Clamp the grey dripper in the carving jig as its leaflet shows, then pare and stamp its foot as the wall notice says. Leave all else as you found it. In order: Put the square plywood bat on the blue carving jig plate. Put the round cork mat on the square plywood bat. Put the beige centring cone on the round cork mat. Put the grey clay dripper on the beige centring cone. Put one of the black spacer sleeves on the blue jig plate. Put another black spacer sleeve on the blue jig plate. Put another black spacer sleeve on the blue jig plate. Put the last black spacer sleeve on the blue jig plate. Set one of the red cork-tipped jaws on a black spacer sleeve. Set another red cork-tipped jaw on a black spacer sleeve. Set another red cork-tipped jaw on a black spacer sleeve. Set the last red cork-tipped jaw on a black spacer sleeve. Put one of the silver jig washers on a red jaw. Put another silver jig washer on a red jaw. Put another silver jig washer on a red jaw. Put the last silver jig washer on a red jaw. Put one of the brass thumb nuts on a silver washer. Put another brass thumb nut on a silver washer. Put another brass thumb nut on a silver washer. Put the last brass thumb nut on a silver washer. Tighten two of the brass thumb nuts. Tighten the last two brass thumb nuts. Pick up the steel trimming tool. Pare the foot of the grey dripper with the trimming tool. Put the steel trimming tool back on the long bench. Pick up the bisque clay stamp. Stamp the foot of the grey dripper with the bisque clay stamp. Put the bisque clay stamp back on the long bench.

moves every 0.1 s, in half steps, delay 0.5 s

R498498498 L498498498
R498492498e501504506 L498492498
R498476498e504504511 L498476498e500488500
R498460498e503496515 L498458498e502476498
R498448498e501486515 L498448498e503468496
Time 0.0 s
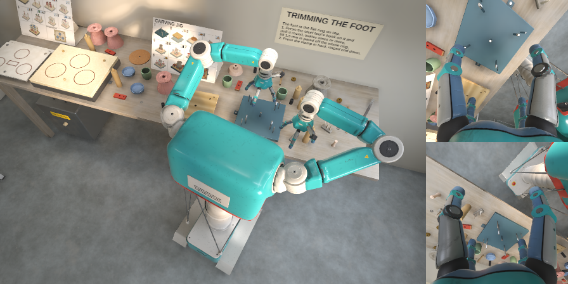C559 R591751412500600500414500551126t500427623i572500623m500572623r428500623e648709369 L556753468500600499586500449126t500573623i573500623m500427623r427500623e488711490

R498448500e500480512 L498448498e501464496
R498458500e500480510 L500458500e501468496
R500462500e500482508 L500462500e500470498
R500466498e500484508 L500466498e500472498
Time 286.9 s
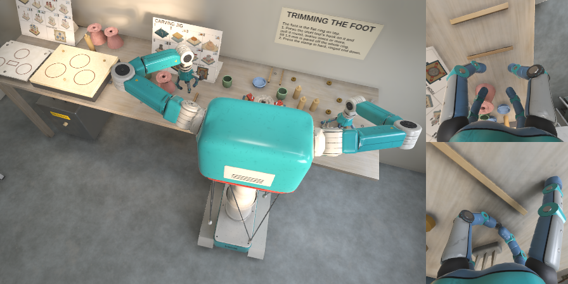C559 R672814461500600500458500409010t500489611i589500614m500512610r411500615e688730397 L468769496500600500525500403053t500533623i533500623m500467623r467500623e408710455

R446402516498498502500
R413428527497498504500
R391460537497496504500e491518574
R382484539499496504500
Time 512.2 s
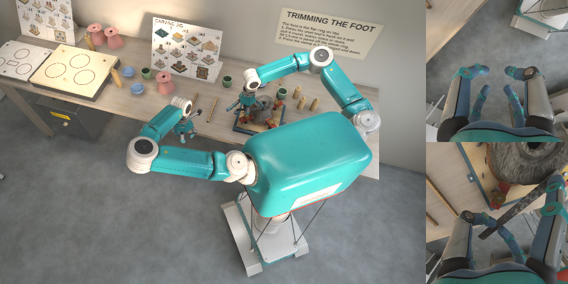C559 R538776467497600500499500400008t500490611i592500612m500511611r412500615e610704471 L468768421500600500599500487039t500527623i527500623m500474623r474500623e443696356

R584500578504612503500e556484524
R598500559504612501500e573474523
R607500538504612501500e582466521
R611500514504612501500e589456514
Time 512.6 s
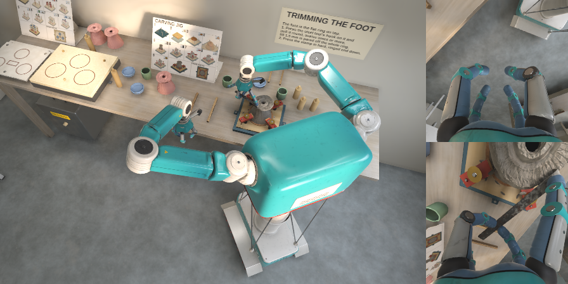C559 R538776489498600502427500432008t500490611i592500612m500511611r412500615e608706471 L468768421500600500599500487039t500527623i527500623m500474623r474500623e443696356

R614502492504612499500e589452506
R610502469502612498500e585444495
R604500450502610498500e574442486
R590500428501610496500e564440478
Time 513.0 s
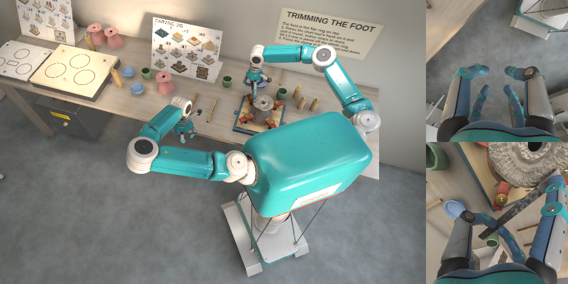C559 R555776505501600503400501506008t500490611i592500612m500511611r412500615e619704475 L468768421500600500599500487039t500527623i527500623m500474623r474500623e443696356

R575500413501612496500e546442473
R555500399501612496500e525442468
R534500391499612496500e501442465
R512500388499612496500e473442462
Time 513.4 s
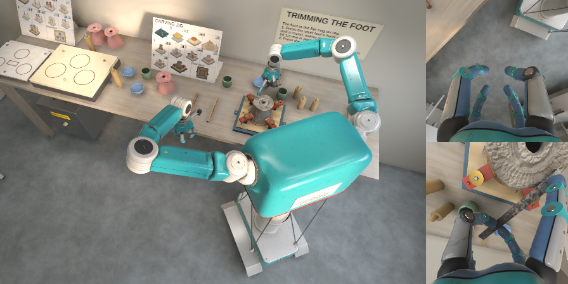C559 R580776503503600502444500583008t500490611i593500611m500511611r412500615e641690476 L468768421500600500599500487039t500527623i527500623m500474623r474500623e443696356

R494500389499608496500e449446459
R481500400499594496500e437454461
R477500414497578495500e432462462
R466500424496568497500
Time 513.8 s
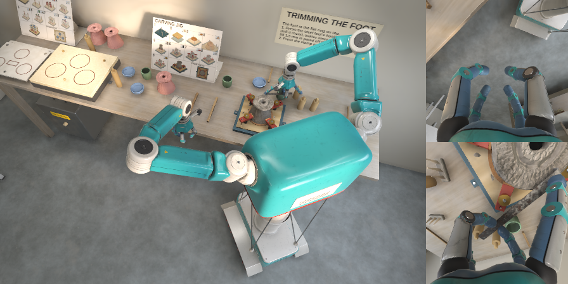C559 R593776484503600499521500598008t500490611i593500611m500511611r412500615e648678469 L468768421500600500599500487039t500527623i527500623m500474623r474500623e443696356

R459500431498562498500
R462496443498542498500
R473490460496522497500
R483484474
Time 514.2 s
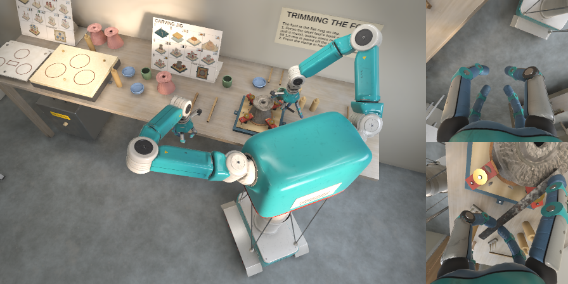C559 R591776465502600497576500565008t500490611i593500611m500511611r412500615e640669463 L468768421500600500599500487039t500527623i527500623m500474623r474500623e443696356

R491482486
R495486493
hold
hold
